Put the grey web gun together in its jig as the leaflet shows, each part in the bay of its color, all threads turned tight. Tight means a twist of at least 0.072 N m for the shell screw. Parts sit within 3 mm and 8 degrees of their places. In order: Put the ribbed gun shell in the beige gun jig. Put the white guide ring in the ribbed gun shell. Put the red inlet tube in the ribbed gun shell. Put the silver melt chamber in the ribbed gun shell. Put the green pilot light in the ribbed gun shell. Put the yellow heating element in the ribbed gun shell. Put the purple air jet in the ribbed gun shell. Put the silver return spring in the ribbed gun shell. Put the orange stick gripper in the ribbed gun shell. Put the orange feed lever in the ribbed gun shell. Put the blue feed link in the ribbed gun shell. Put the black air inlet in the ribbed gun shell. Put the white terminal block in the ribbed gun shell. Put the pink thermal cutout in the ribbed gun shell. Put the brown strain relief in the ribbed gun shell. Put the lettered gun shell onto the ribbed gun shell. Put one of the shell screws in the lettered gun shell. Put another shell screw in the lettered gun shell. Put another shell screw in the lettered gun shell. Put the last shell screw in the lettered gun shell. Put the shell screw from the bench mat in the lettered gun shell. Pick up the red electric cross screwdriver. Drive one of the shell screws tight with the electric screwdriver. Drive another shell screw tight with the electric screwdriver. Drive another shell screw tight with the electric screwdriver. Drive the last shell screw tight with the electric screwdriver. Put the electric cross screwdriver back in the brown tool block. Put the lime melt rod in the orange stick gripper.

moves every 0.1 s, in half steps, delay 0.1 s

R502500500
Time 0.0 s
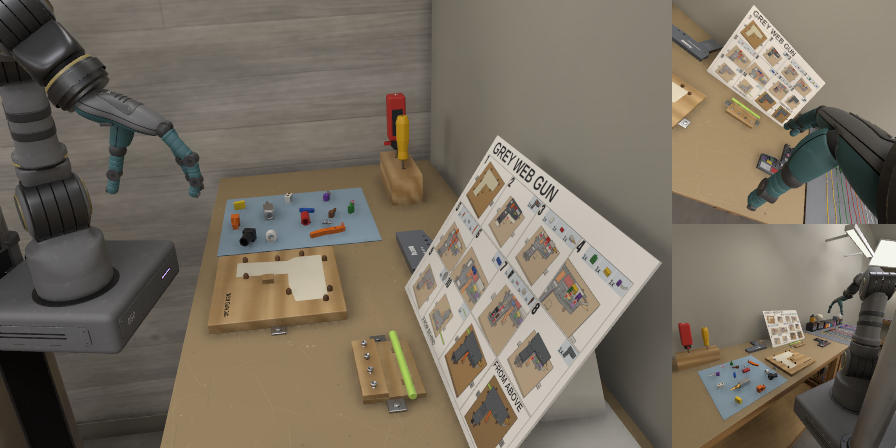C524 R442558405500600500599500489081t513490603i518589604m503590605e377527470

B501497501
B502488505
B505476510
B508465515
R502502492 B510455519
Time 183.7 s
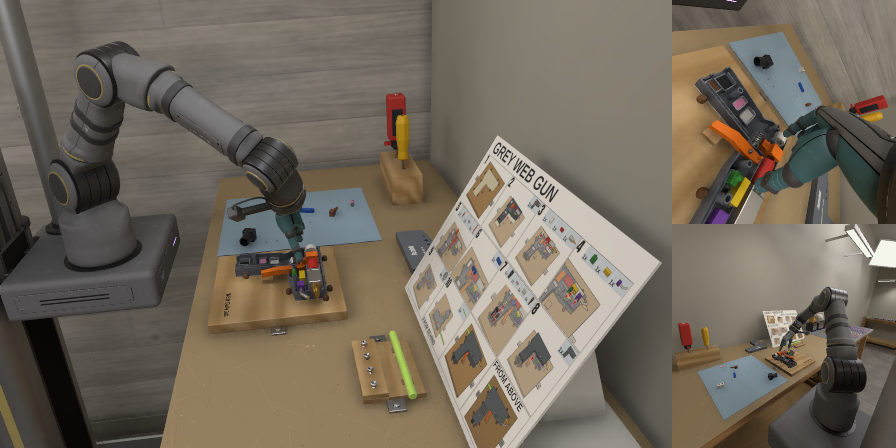C524 R474617479520598500494501600042t512503606i512579606m505537562e405540486

hold
hold
R501494530500502502500t500509500i500495501
R502488562500506504500t500513496i499490498
R503482604500510506500t500515490i500489495
R502478632500512510500t500513488i500488488
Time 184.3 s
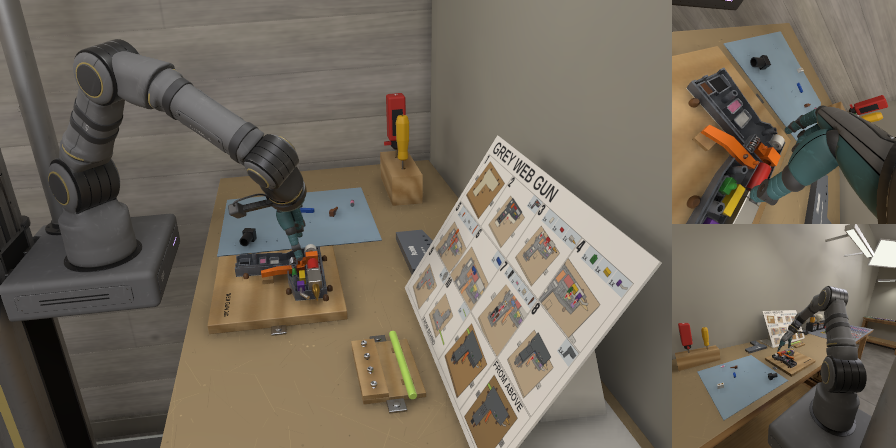C524 R474616483519598500495501600050t513497603i513583605m505537562e404539488

R500480650502514512500t500511490i500489488
R500482656502516512500t501511495i501490492
R500490658502516512500t501509498i501490497
R500498658502516510500t501505500i501490500
R500510658502514510500t500502500i500495500
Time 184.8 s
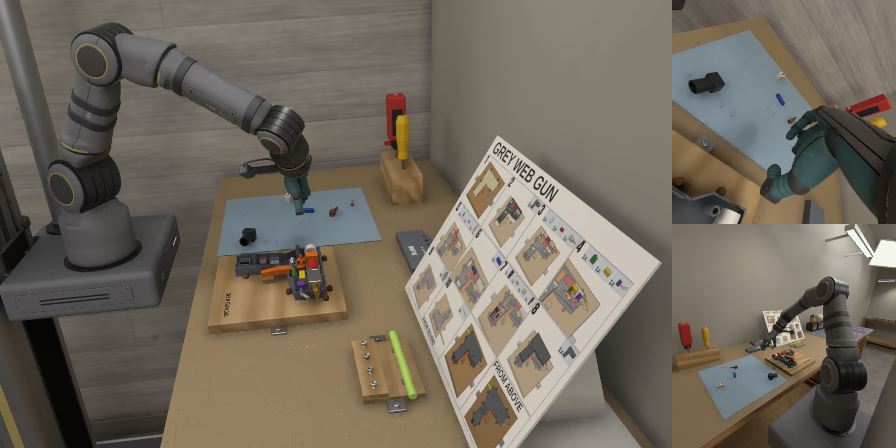C524 R474613513511599499505501600022t514516591i514564591m505537562e400534498

R500518656502514510500t500503500i500495500
R500526654502514512500t500500499i500499500
R502530648502514510500t500500499i501495499m500500499
R501542624502512508500t500502500i500499500m500500501
R501554592502510506500t500504500m500500501
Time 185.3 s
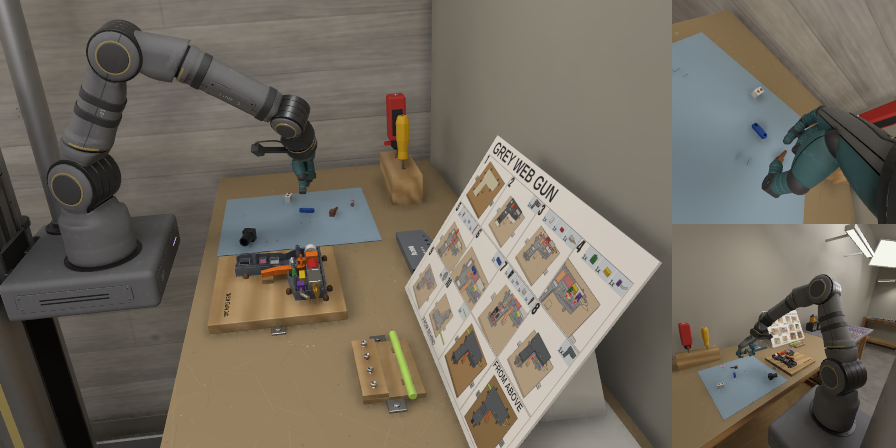C524 R474617546503600499515501599015t514519590i514557591m505537562e403534506

R499562552t500502500i500498500m499500500e535522519
R501562524i500501500m499500500
R500544506t500501500i500499500
R500524500i500501500
hold
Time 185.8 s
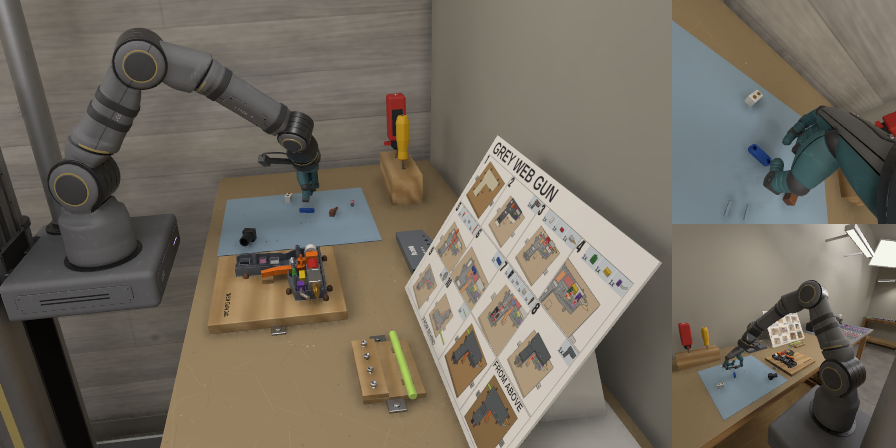C524 R474628558500600500520500598012t514522590i514556591m505536562e410538510

hold
hold
R502514500502500500500
R502528500
R500538500
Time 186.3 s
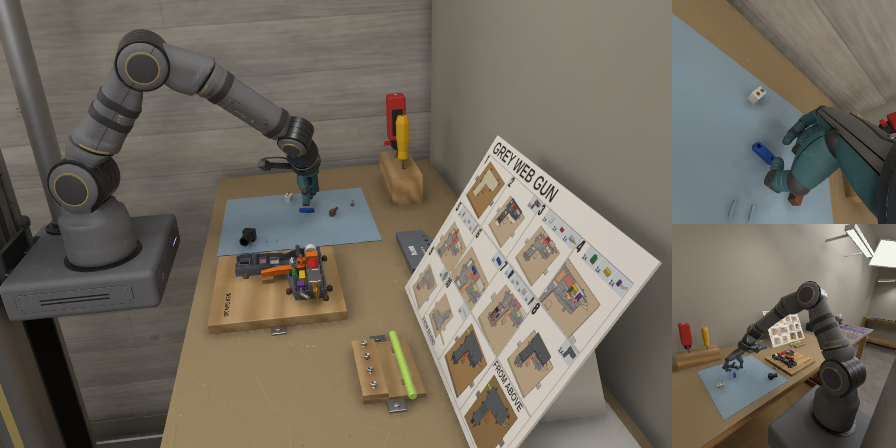C524 R474630558500600500520500598011t514523590i515556591m505536562e411539510

R500536500
R500524498
R500512498
hold
hold
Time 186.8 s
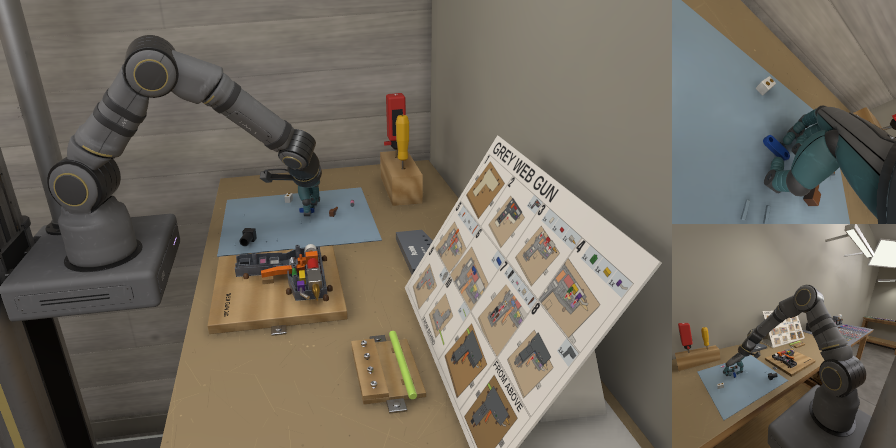C524 R474636558500600501520499598011t514523590i515556591m505536562e414541509

Rt501503500i500497500m501500500
Rt501505500i500495500
hold
Ri500495500
Ri501495500
Rt500501500i501495500
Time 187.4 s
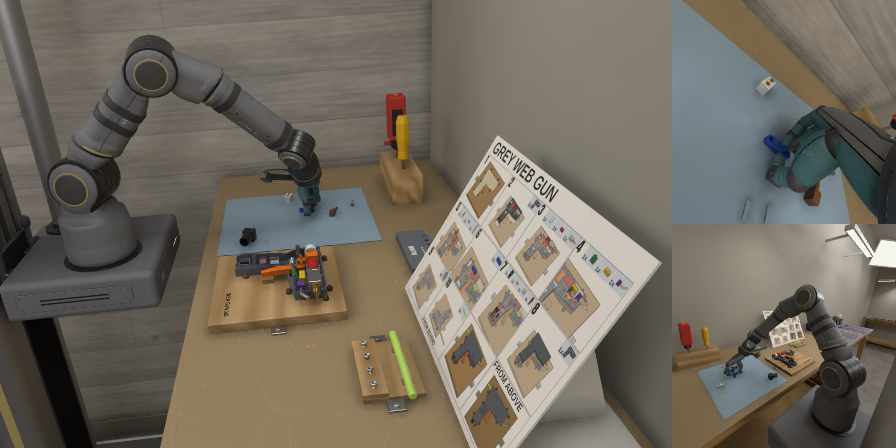C524 R474636558500600501520499598004t515527590i515552591m506536562e414541509

Rt500502500i501495500
Rt500499499i500499499
Rt500502498i500498498m500500498
Rm500500497
Rt501504499i501497499
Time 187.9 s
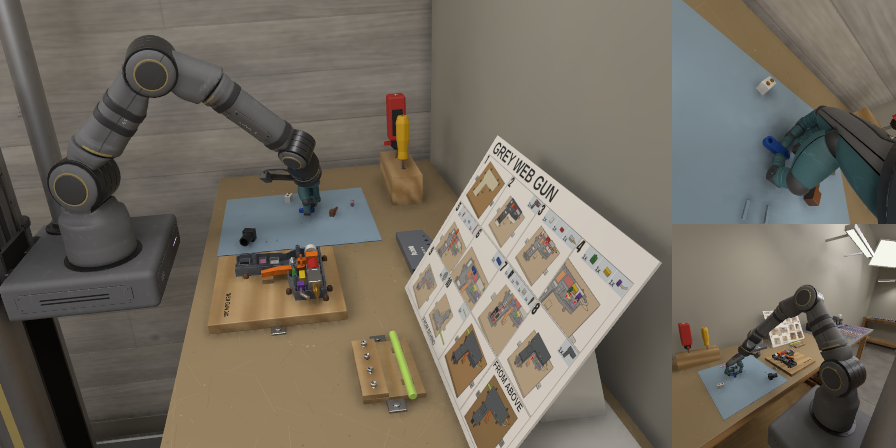C524 R474636558500600500520499598003t515527590i516548591m506536562e414541509

Rm500500497
hold
Ri500496499m500500497
hold
hold
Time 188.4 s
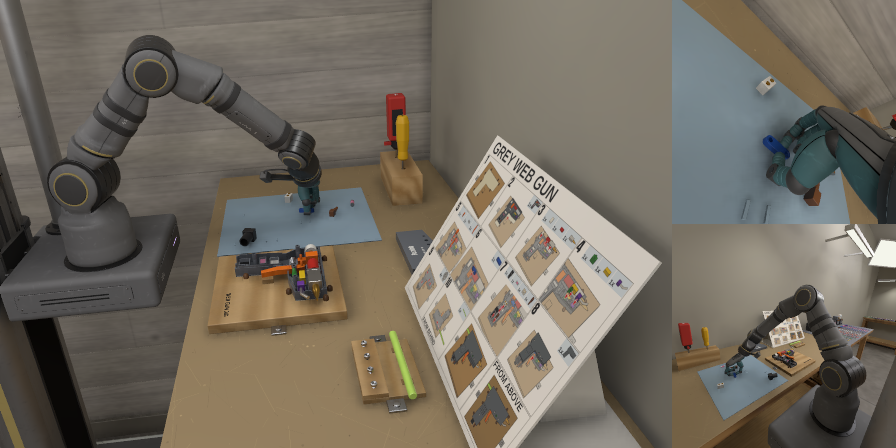C524 R474636558500600501520499598002t515528590i516548591m506537557e414541509

R502476498t500504498m500500498
R502450498
R502428492500502500500
R499422480500508500500
R500434444500526500500
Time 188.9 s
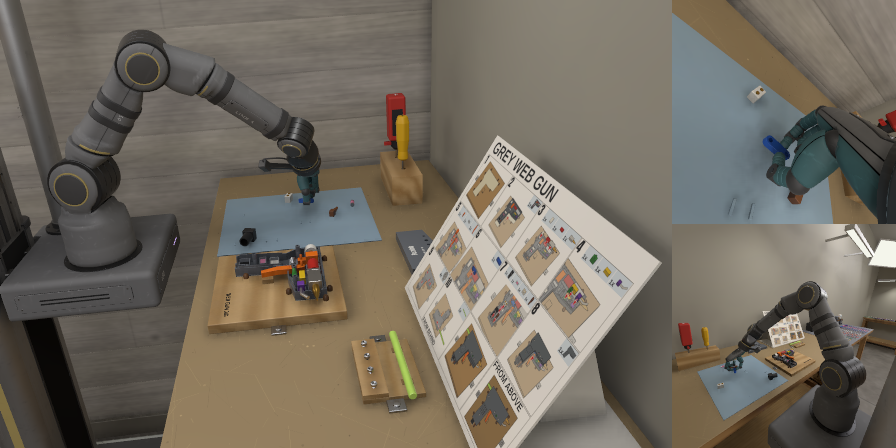C524 R474630558500600500520499598002t515528590i515548592m506537555e411539509

R499448406500542500500
R501462376500556500500
R502470360500564502500
R502478354500568500500
R502484350500568500500
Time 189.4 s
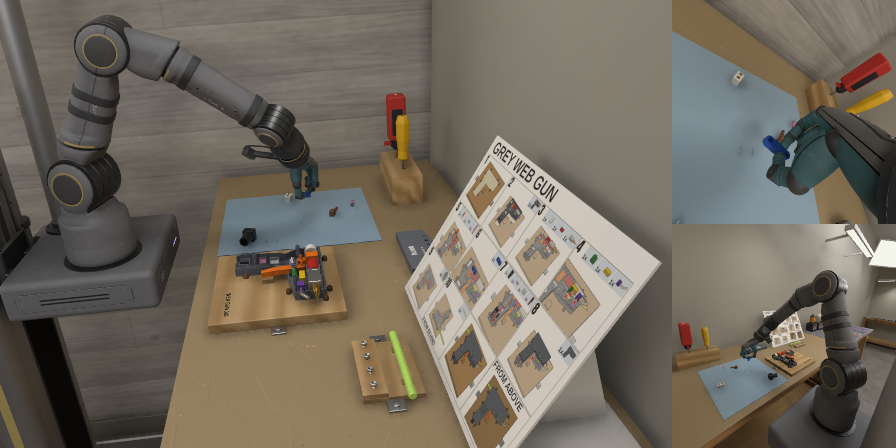C524 R474618536500600500552499586002t515528590i515548592m506537555e398532507

R502494348500568500500
R502502348500568500500
R502512350500568500500
R502518352500568500500
R502522356500566500500
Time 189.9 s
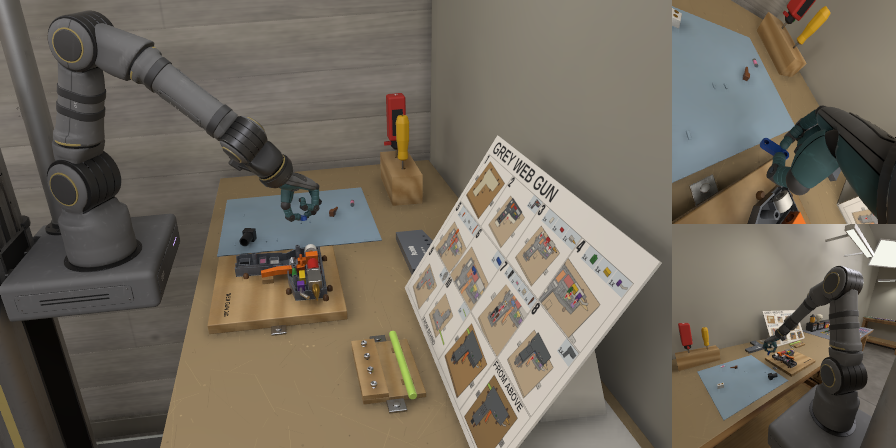C524 R474618505501600501586499550001t515528590i515548592m506537555e389529504

R502526364498562500500
R501526394498550500500t500503499i501495497m500501499
R502526426498534500500
R501518460500518500500
R501510482500508500500
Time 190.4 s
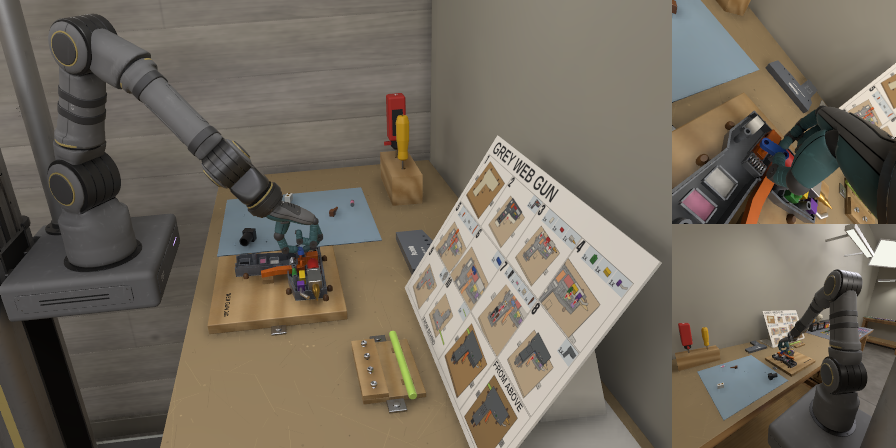C524 R474623482501600500599499515002t515528590i515547592m506537554e391530500

hold
hold
hold
hold
R502502500504508500500
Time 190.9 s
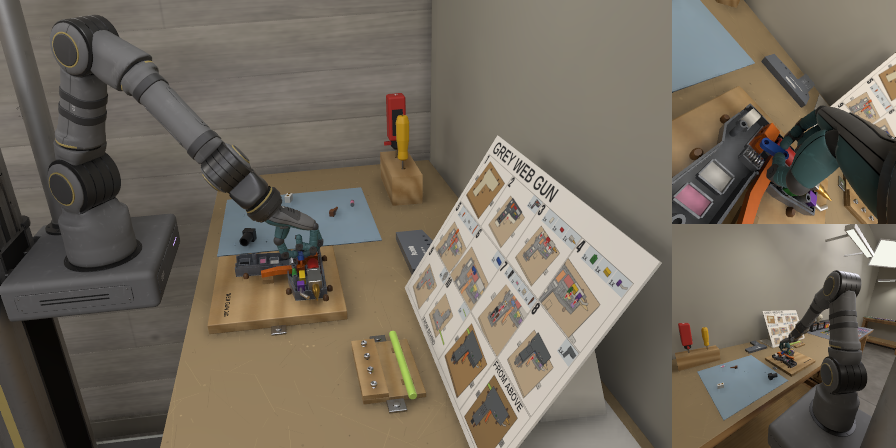C524 R474624480501600500599499513002t515528590i515547592m506538554e392530500

R502502498510516500500
R502504498
R502506498506510500500
R502506500
R500506500
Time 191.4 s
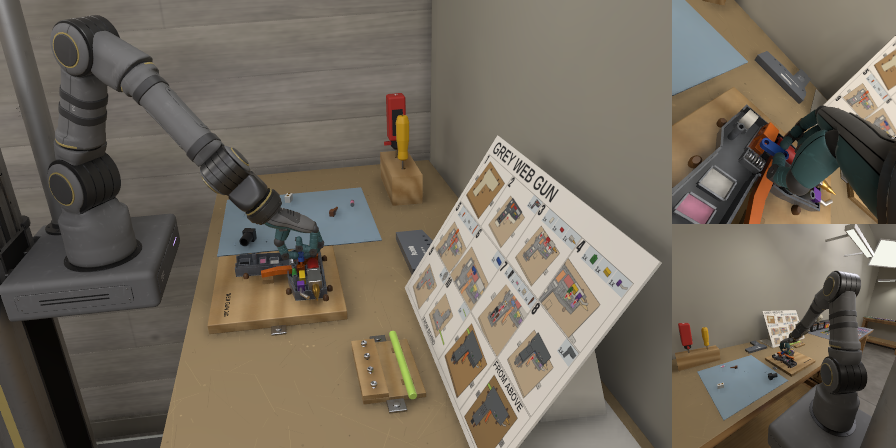C524 R475625480502600505600498506002t515528590i515547592m506538554e392530499

R500506500
hold
hold
R502502500
hold
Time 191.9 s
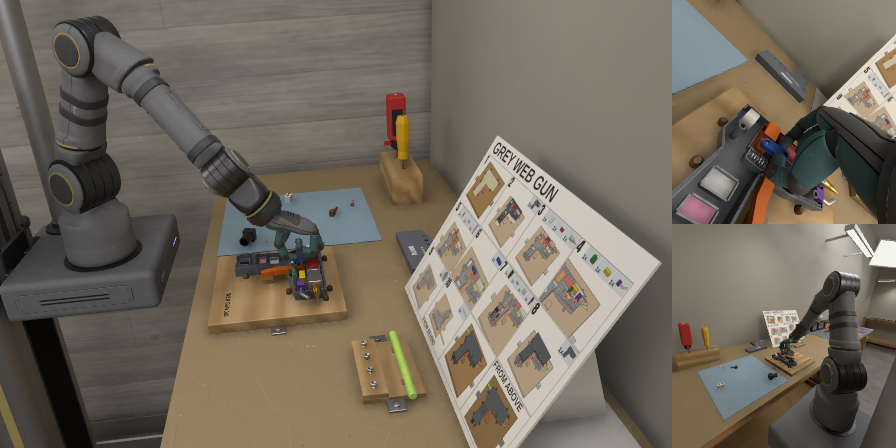C524 R475626480502600505600498505002t515527590i515547592m506538554e393530499

hold
hold
hold
Rt500502500i500498499
Rt501500500i500499500
Rt500499500i500501500
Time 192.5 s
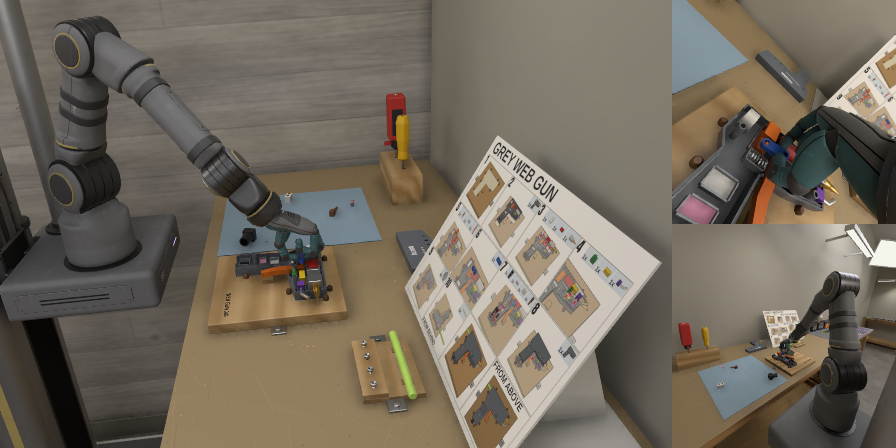C524 R475626480502600505600498505002t514527590i515547592m506538554e393530499

Rt500498500i500502500
Rt500498500i500503500
hold
Ri500502500m500500501
Rt500501500i499502500
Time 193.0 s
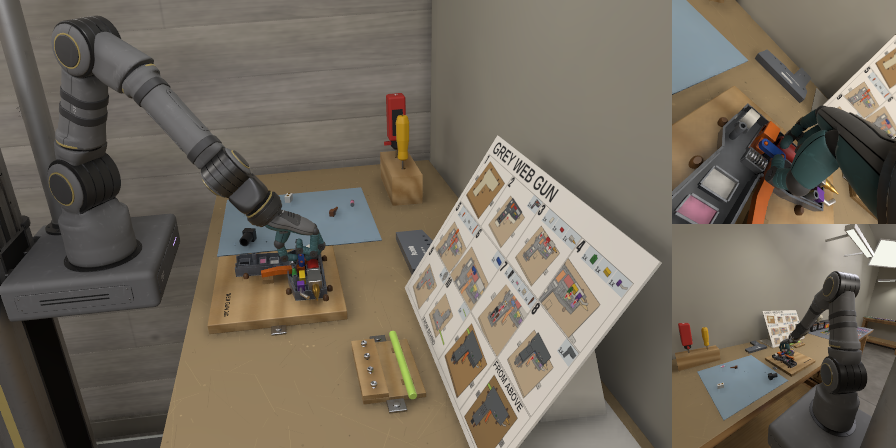C524 R475626480502600505600498505006t515525590i515550592m506538554e393530499

R500490500i499502500
R500472500
R500456500i500502500m500499501
R500450500t500501500i500501500m500499504
R500460498m500500505
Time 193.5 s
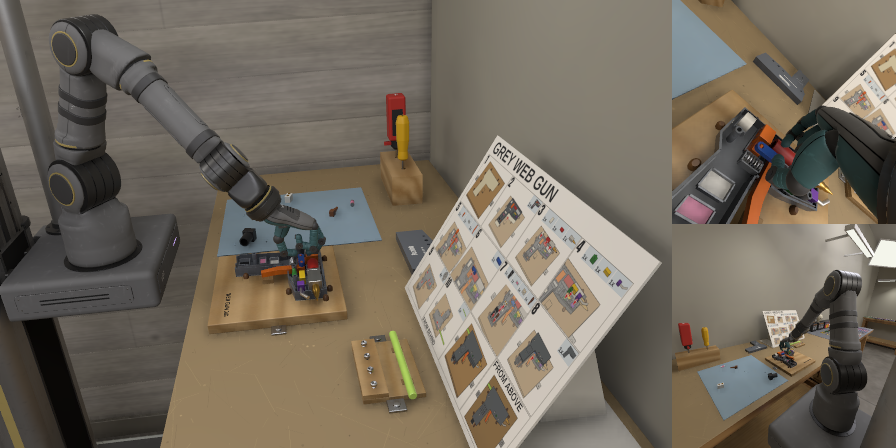C524 R475622480502600505600498505006t515526590i515552592m506537555e391530500

R502476498m500500505
Rm500500504
R502496500
hold
hold
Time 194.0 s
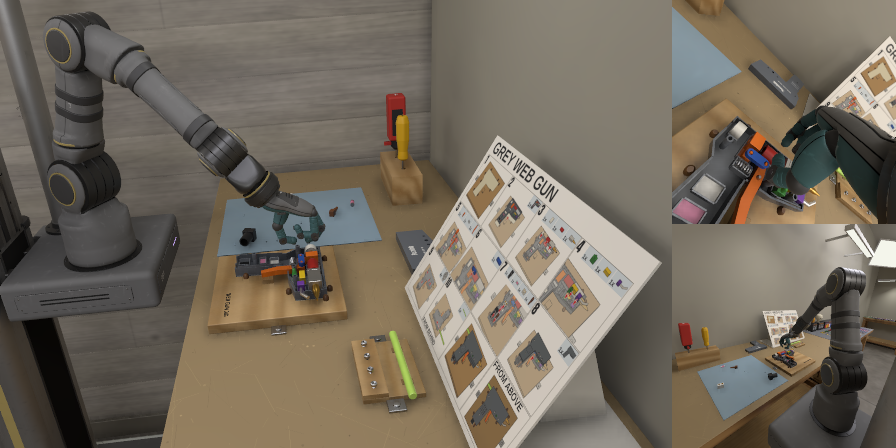C524 R475617480502600505600498505005t515526590i515553592m506537562e389529502

hold
Rt500497504i499504505
Rt500488511i498515512
Rt499474514i498528513
Rt499471509i499528507
Rt499476502i500520499
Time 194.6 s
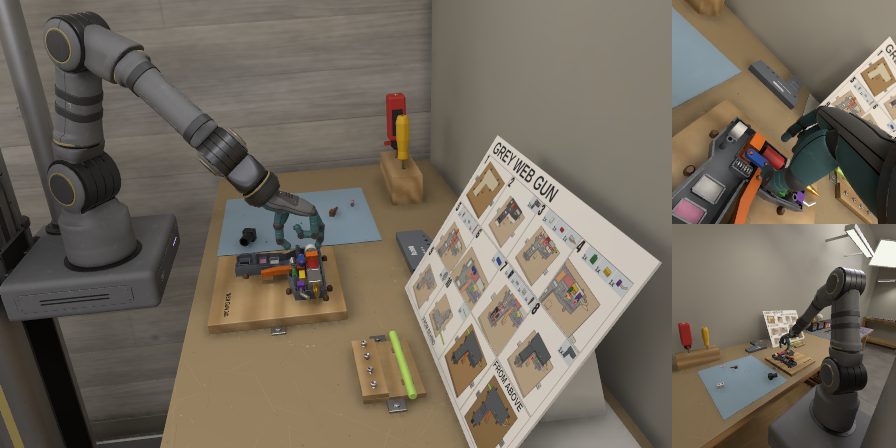C524 R475617480502600505600498505034t514509604i512575606m506537562e388529502

Rt499487499
Rt499493499
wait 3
Rt500499500
hold
R500500500500498500500t500501500i500499500
R494498508500484500500t500506501i500494500
R487494520500462500500t500512501i500489500
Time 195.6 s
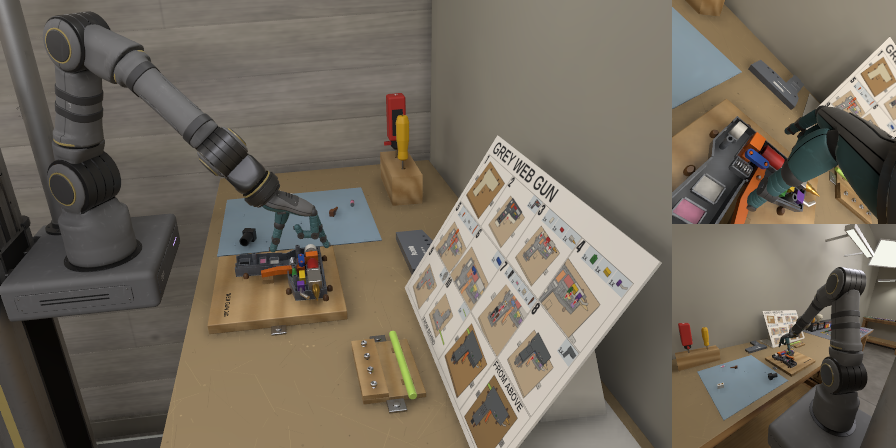C524 R475617480502600505600498505058t513489603i512584605m506537562e388529502

R477490537498434500500t500512501
R467488549498408500500t500510500i500491500
R462486557498394500500t500508499i500489500
R458486561500386500500t500510500i500490500
R458486561500384500500t500510500i500496500
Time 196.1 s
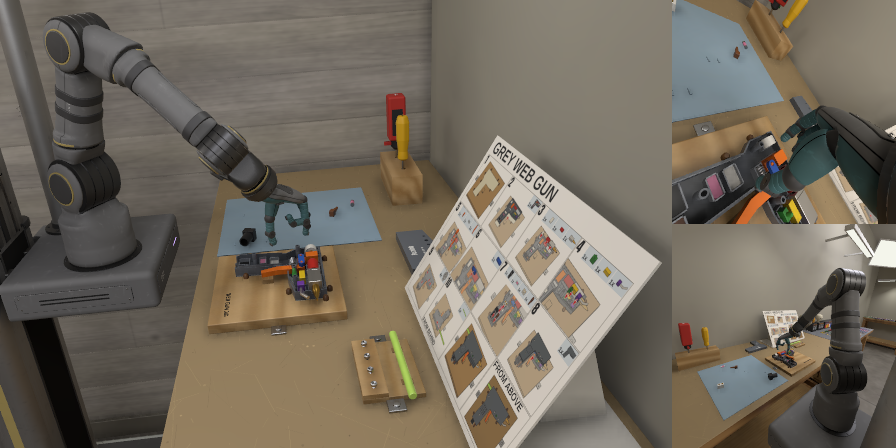C524 R470615488500600503586499550036t513504605i513569606m506537562e389529501

R456488563500382500500t500500499i500498500
R456492563500382500500t500503500i501493499m500500499
R456498563500384500500t500501500i500498500m500500501
R456502561500384500500t500505500
R458506561500384498500t500502500i500501500
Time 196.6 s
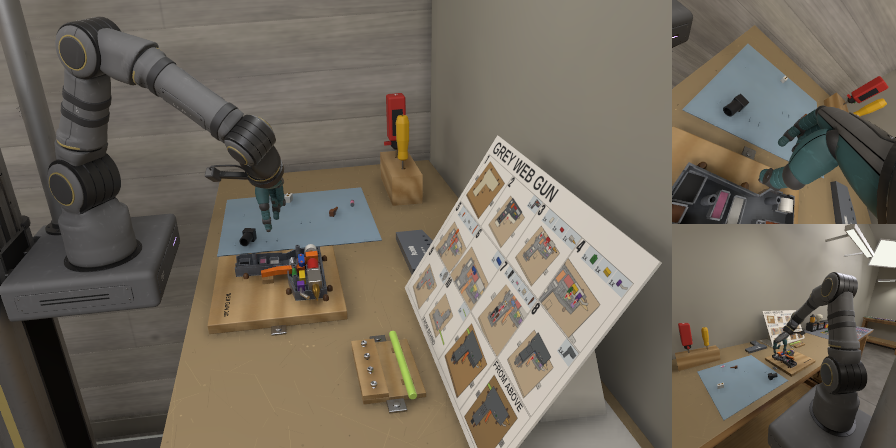C524 R460613502498600501511499599024t513512605i513561605m506537562e394531499

R458510561500384498500t500503500i500501500
R458514563500384500500
R458516563500384500500
R456518563500384500500
R458522559502388498500
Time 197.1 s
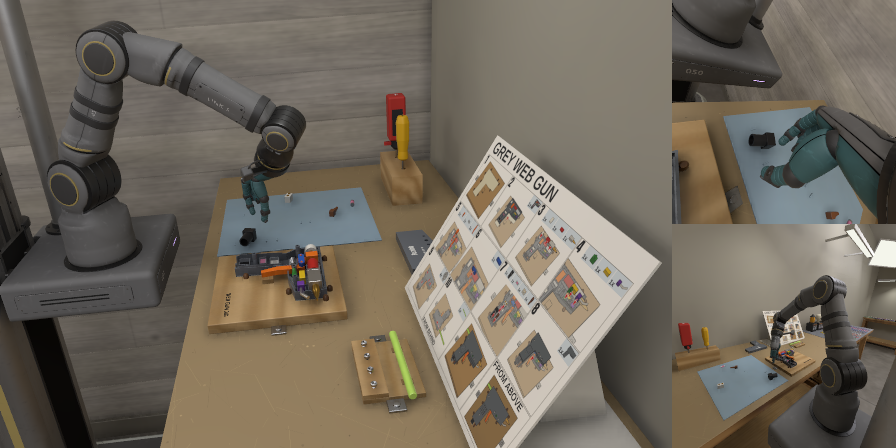C524 R451616514499600500440500580021t513515605i513562605m506537563e401534501

R460528555502394498500
R469538543502418500500
R481550527500450500500
R490546512500476500500
hold
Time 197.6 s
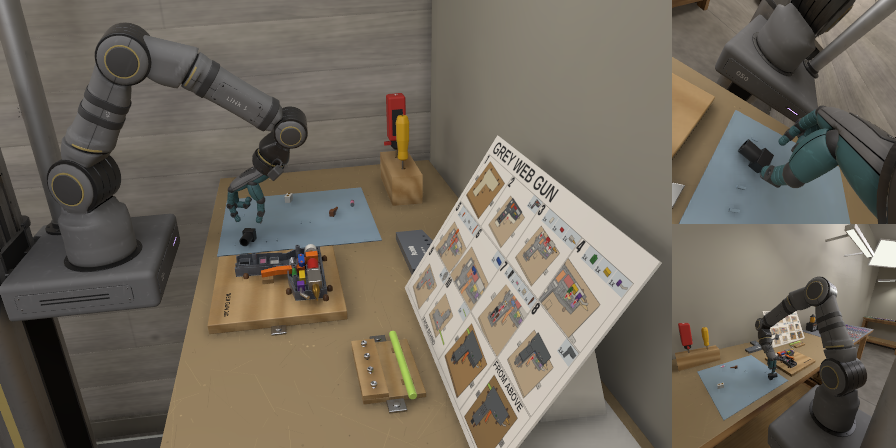C524 R444622525500600500403500524021t513516605i513562605m506537563e405535506

hold
hold
hold
R502512498
R502524498500502500500
R502524498
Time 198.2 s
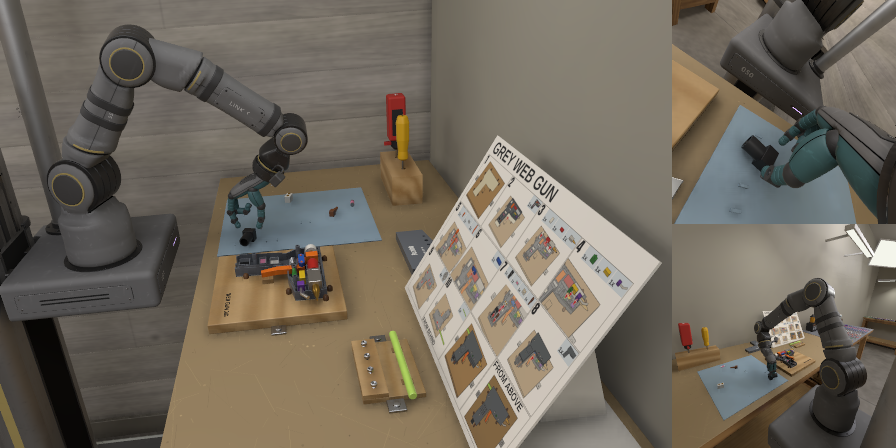C524 R443626525500600500402500520021t513516605i513562605m506537563e407536506

hold
hold
hold
Rt500503500i500497500
Rt500505500i500495500
Ri500494500
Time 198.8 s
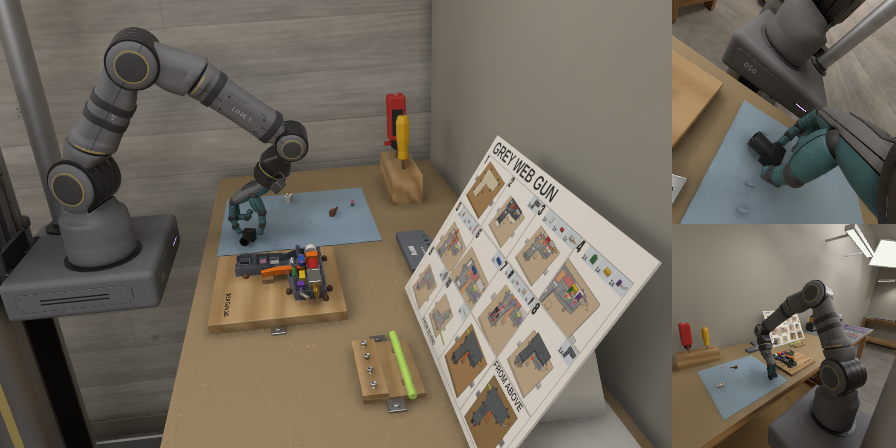C524 R444629525500600500402500521020t513516605i513562606m506537563e409537506

Rt500505500i500494500
Rt500505500i500494500
Rt499505500i500494500
Rt500502499i501496499
Rt500506498i501493497m500500498
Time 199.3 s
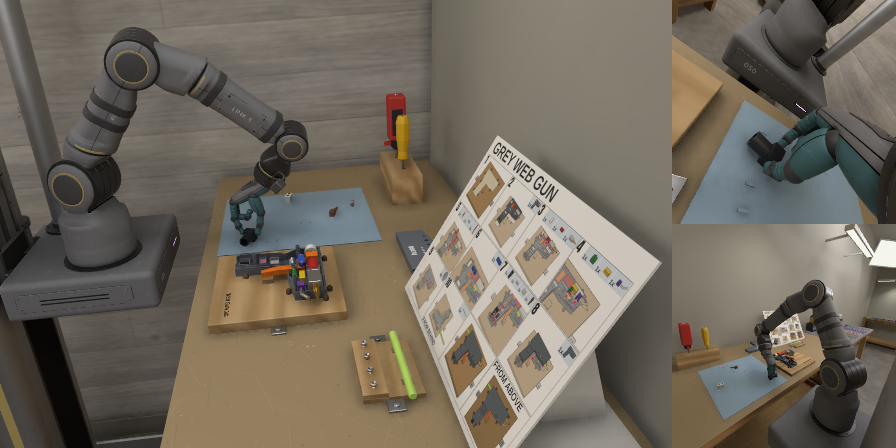C524 R444629525500600500402500521012t513521605i513555606m506537563e409537506

Rt500508498i501492497m500500497
Rt501510498i501492498
Rm500500497
Rm500500497
Ri501491498
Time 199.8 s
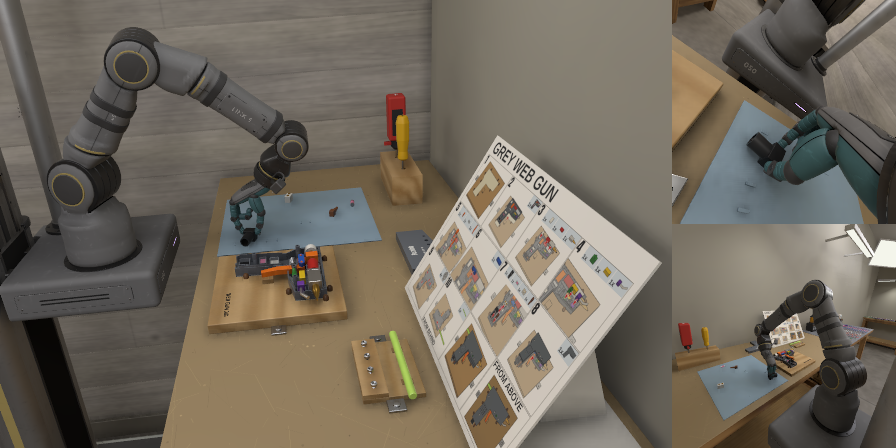C524 R444629525500600500402500521011t513522604i513554605m506537560e409537506

Rm500500497
hold
R500492500
R500476500m500500498
R500470498
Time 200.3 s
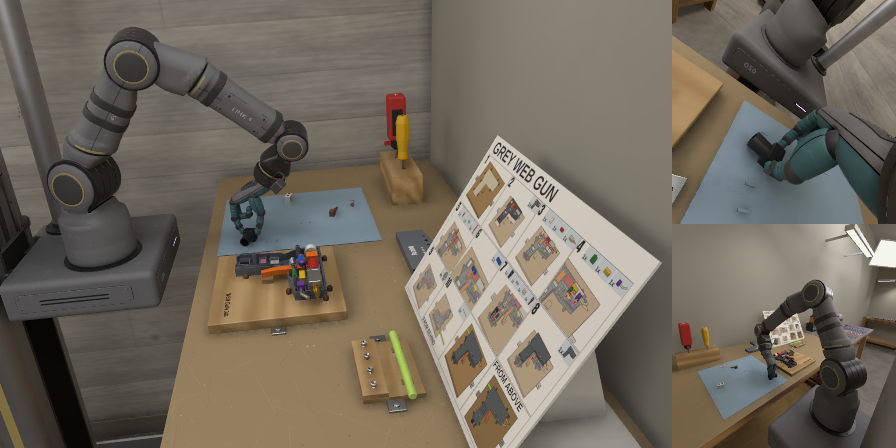C524 R444629525500600500402500521011t513522605i513554606m506537556e409537506

R500478498
Rm500501498
hold
hold
R500476500
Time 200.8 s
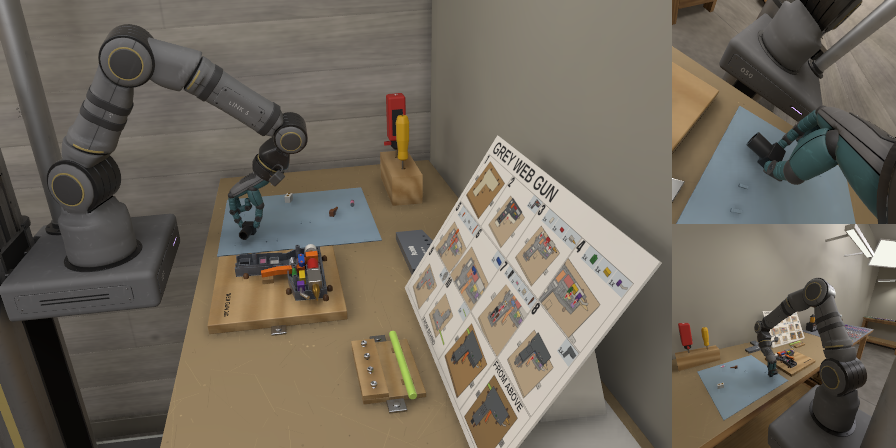C524 R444625525500600500402500521011t513522605i513554606m506537553e407536506

R502452496500504502500
R503438480500520502500
R505438458500540504500
R506452430502566508500
R507466410504586510500
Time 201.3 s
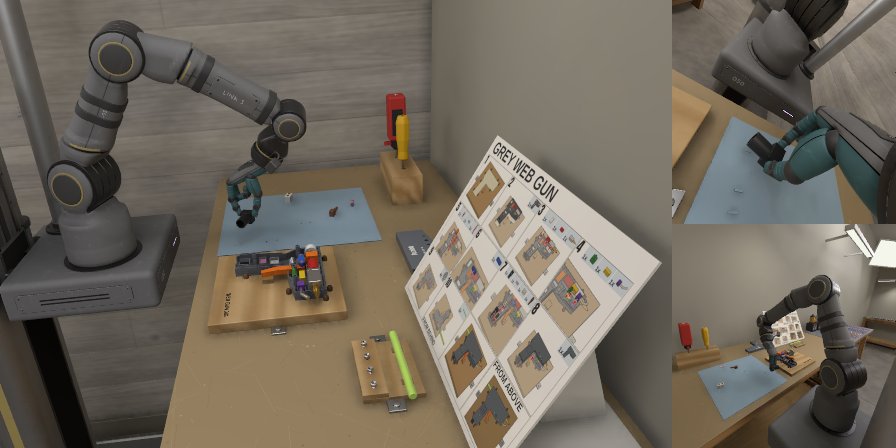C524 R444617523499600500405499530011t513522605i513554606m506538553e402534505

R509482396506598510500
R509492392508602510500
R509504390510604508500
R509514394510600506500
R507522408508588504500
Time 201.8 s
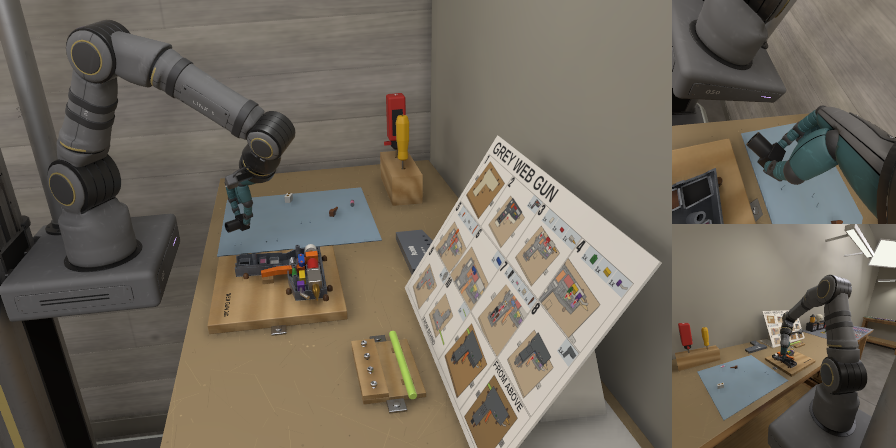C524 R445613505495600506438492578011t513522605i513554606m506538553e398533498

R506526426506570502500
R503532454504544500500
R501536476502524500500
R502528492
hold
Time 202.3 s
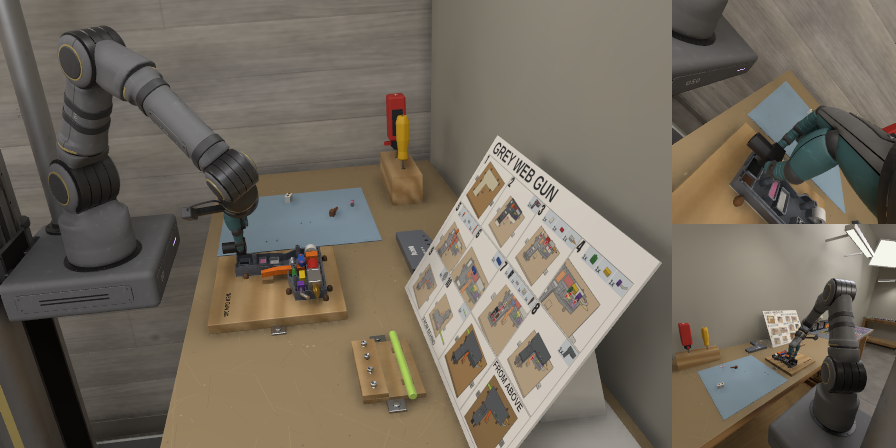C524 R446618489498599514487486598011t513522605i513554606m506538553e397534491

hold
R500500500
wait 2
R500504500
R502508502
R502512502
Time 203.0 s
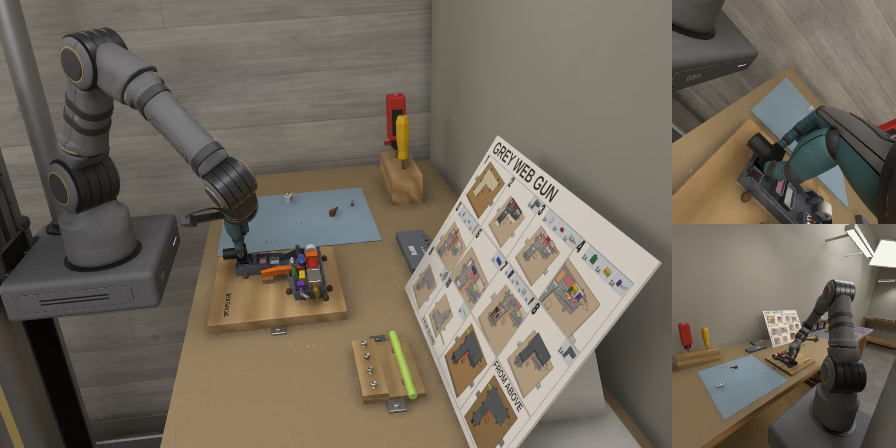C524 R446621488499599514489486598011t513522605i513554606m506538553e398535491

R502510502
R500508500
hold
R500502496
hold
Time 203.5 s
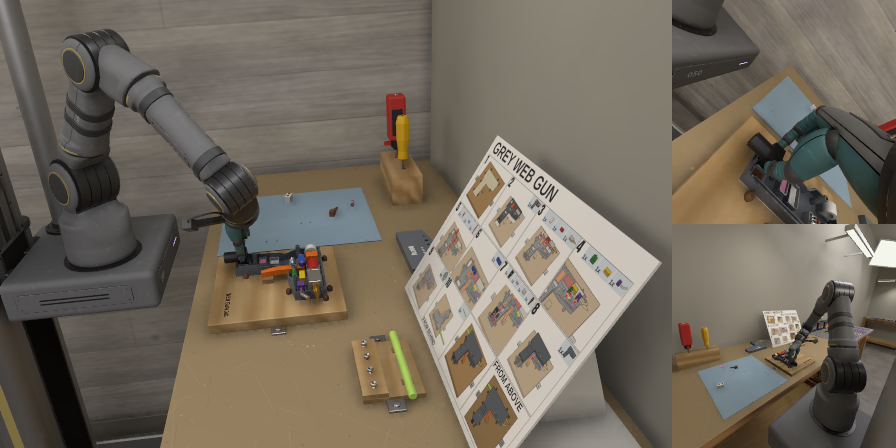C524 R446623488499599514489486598011t513522605i513554606m506538553e399535490

R502500496498500500500
R502500498496500500500
R502500502488500498500
R500502506482500499500
R502504508478500497500
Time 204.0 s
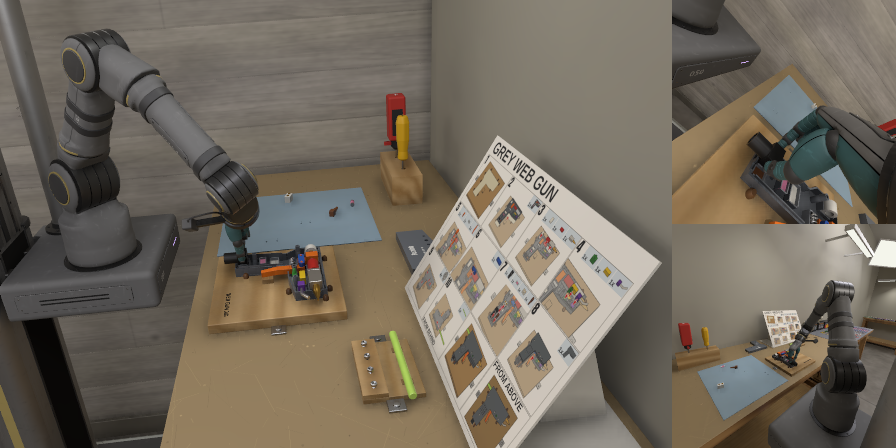C524 R447623488499599512489488599011t513522605i513554606m506538553e399535491

R506502508482500497500
R504502506488500494500
R502502504494500494500
R498502502498500492500
R498502500500500492500
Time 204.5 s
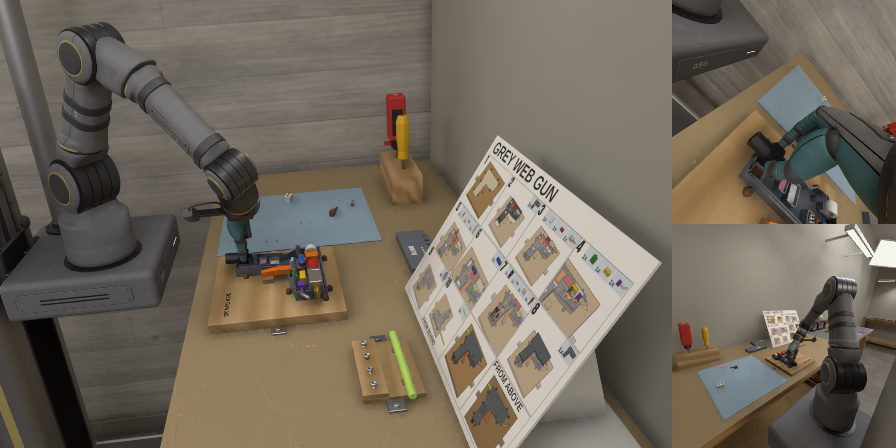C524 R447624489502600500489500599011t513522605i513554606m506538553e396533494

R498502498
hold
R500502500
hold
hold
